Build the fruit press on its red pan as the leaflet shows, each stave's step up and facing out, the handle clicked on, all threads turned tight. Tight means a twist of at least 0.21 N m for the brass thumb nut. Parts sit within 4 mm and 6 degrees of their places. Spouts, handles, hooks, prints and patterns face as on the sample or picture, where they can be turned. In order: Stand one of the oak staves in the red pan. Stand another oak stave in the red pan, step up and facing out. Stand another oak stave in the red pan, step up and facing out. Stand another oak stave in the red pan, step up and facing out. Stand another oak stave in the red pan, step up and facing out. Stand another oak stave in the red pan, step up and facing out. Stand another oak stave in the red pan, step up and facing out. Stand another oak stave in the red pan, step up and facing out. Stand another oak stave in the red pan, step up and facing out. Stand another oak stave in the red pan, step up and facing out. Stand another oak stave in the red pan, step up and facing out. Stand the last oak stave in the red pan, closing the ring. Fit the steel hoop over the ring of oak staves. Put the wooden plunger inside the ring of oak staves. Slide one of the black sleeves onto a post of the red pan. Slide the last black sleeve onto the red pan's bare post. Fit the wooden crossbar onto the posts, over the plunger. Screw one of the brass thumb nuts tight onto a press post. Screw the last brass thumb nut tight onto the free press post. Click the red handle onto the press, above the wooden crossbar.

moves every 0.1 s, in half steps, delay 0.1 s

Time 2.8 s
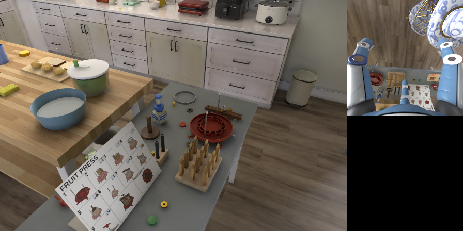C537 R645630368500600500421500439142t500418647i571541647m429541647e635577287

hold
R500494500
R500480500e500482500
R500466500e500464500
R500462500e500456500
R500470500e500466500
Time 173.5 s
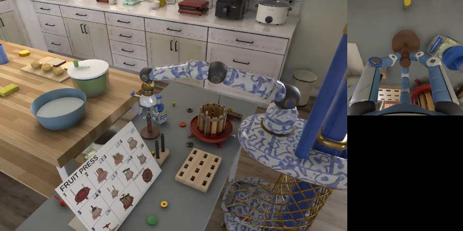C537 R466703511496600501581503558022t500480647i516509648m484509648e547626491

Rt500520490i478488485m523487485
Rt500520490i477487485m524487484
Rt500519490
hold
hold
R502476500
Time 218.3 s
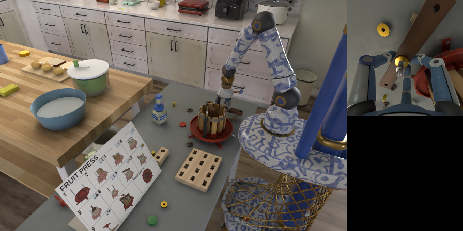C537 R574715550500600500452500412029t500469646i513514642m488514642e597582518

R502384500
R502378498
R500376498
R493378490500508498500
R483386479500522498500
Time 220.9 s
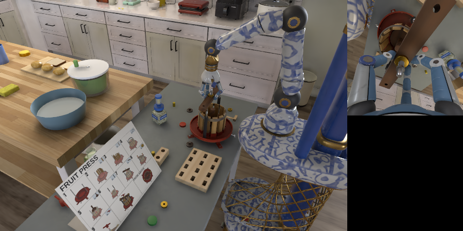C537 R545670512502600499412503547029t500469646i512514642m488514642e613570488

R523520517498500496500
R512514507
hold
hold
hold
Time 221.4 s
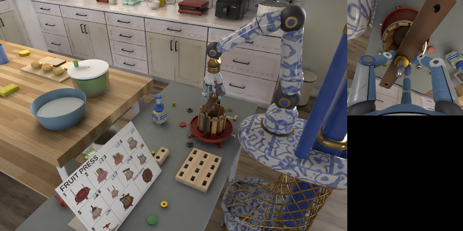C537 R550675514505600497412505547029t500469646i512514642m488514642e612570489

R500498500
hold
R500504500
R500508500
R500510500
R502510500
R502510500
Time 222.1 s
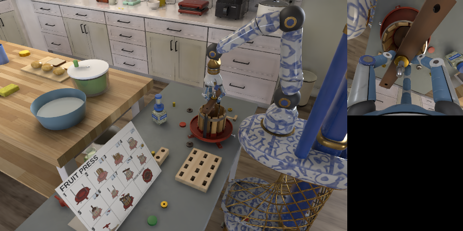C537 R550677514505600497412505547029t500469646i512514642m488514642e611570490

R500510500
R500510500
R500510500
R500510500
R500510500
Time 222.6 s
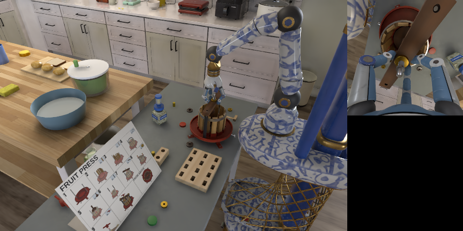C537 R550680514505600497412505547029t500469646i512514642m488514642e610571490

R500508500
R500508500
R500510500
R500510500
R500510500i494489495m507488495
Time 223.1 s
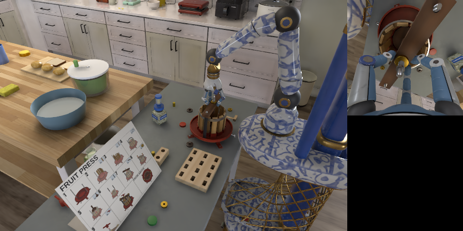C537 R550683514505600497412505547029t500469646i512514642m488514642e608571491

R500510500
R500510500
R500510500
R500498500
hold
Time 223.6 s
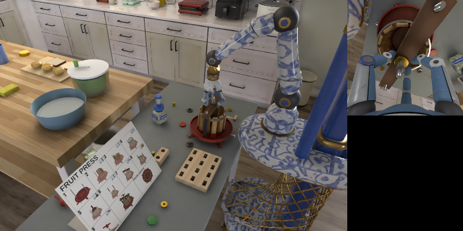C537 R550684514505600497412506547028t500469646i512513642m488513642e607571492

hold
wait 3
Rt500511497i497494498m504494498
Rt500501500i500499500m500499500
Rt500499500i501500500m499500500
Rt500499500i501501500m498501500
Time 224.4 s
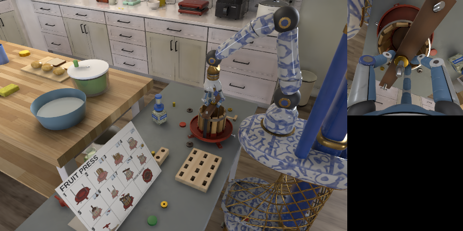C537 R550684514505600497412505547030t500468647i512514642m488514643e607571492

Rt500499500i502501500m498501500
Rt500498499i503501500m497501500
Rt500492499i513505502m486505502
Ri515504503m484504503
Rt500496500i514503503m486503503
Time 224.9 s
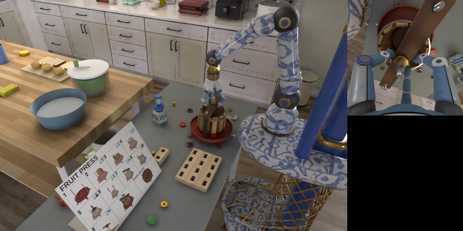C537 R550684514505600497412505547044t500462646i520517643m480517644e607571492

Rt500502500i509501502m492501502
Rm495500501
Ri503500501
hold
hold
R502476500
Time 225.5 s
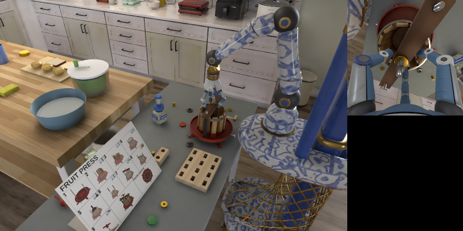C537 R550684514505600497412505547059t500462646i532519646m468519646e607571492

R502448500
R502422500
R504412504500498500500t500502500i498499500m502499500
R515426519500484500500t500504500i496498500m504498500
R530454538500466500500
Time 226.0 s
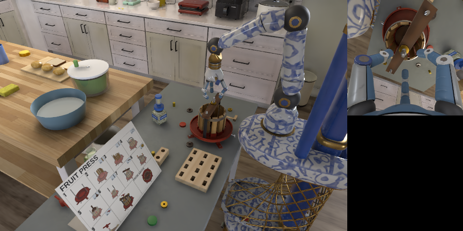C537 R550668515504600498411505545057t500463646i532518646m469518646e615570488

R548492563498444500500t500504500i496498500m504498500
R563520580498428500500t500504500i497498500
R572532592498418502500i495497499m505497499
R574534596500414502500t500501500i499499500m501499500
R576536597500412504500t500503499i495497499m505497499
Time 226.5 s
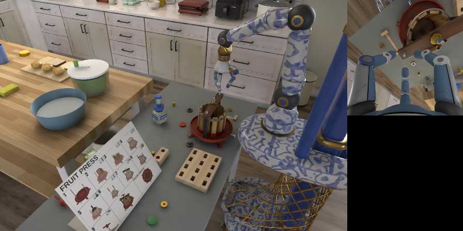C537 R565669534504600498401503488044t500469646i526515646m474515646e619569488

R576538597500412504500t500500501i501501501m499501501
R576542595502414504500t500500501
R572550592504418504500
R559574574504434502500
R542598556502452502500m499500500
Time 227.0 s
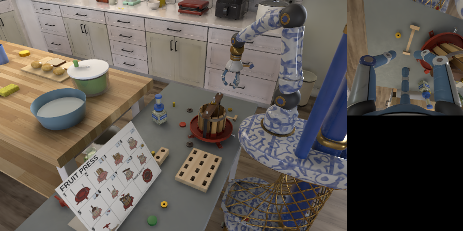C537 R585680558500600499437500422045t500469647i526515647m474515647e616571497

R522618531502474502500
R507624514
R500618502
R498604500502500500500
R498578498
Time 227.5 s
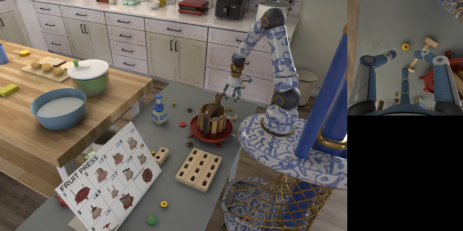C537 R589710564500600499451499413045t500469647i526515647m473515647e606579518

R500550498
R500524498
R500508500
hold
R500500500
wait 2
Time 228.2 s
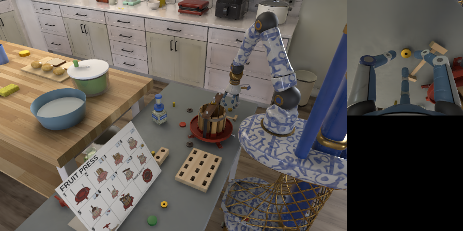C537 R589720564500600500451500413045t500469647i526515647m473515647e602585526

hold
R500518496
R502536494
R502542496
R500534500
R500520500
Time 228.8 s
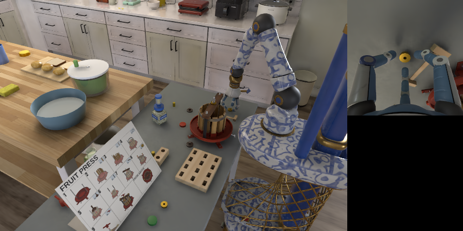C537 R589726563500600500451500413045t500469647i526515647m473515647e601588530

hold
hold
Rt500504500i497498500m502499500
Rt500506500i495497500m504498500
Rt500506500
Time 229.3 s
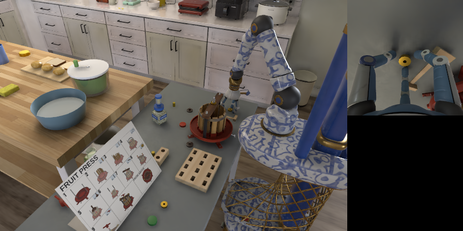C537 R589728563500600500451500413044t500470647i526515647m474515647e600590532

Rt500506500i495497500m504497500
Rt500506500i495497500m504497500
Rt500506500i495497500m504497500
R500500500t500506500i495497500m505498500
Rt500506500i495497500m505498500
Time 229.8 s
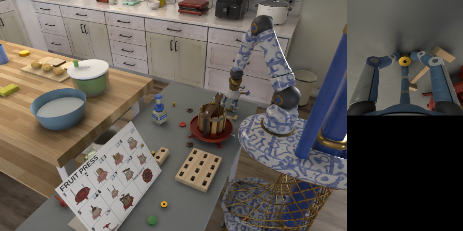C537 R589728563500600500451500413027t500480647i518511647m479511647e600590532

Rt500502499i498499499m501499499
Rt500506497i492495496m507495496
Rt500510494i486491492m513491493
Rt500514493i483490490m517490491
hold
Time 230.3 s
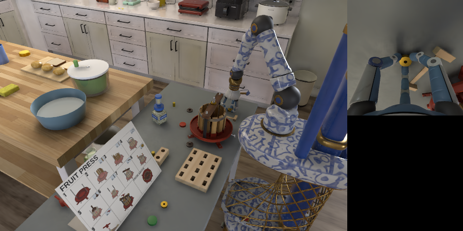C537 R589728563500600500451500413023t500483647i516510647m481511646e600590532

hold
R500476500
R500450500m516492492
R502422498
R502402498
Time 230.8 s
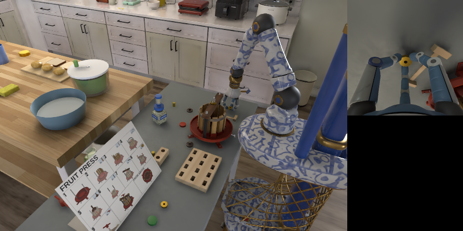C537 R589723563500600500451500413022t500483646i516510647m482510646e602587529

R500386500
R500380498500498498500
R491380489500488498500
R478386475500472500500
R459406452498446500500
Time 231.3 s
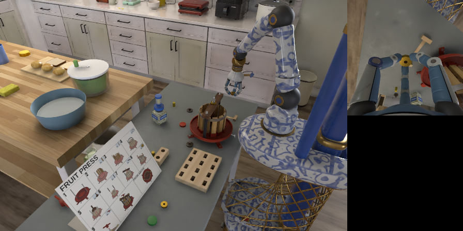C537 R588694562500600501453501412022t500483646i516510647m482510646e612574508

R442428431498422498500
R431442420500408498500
R429450418500404500500
R431456420498408500500
R435460428498416500500
